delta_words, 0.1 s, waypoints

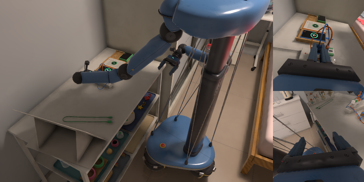R 197 942 1275, -63 41 -66, -72 0 69, 92. L -283 948 1259, 42 43 80, 89 -1 -47, 15. Base. Camera 1054, -1 67 75, 100 1 0

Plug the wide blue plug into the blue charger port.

R left 3 away 1 tipaway 0 L right 2 down 22 away 2 tipnear 3 close 15 B500500500
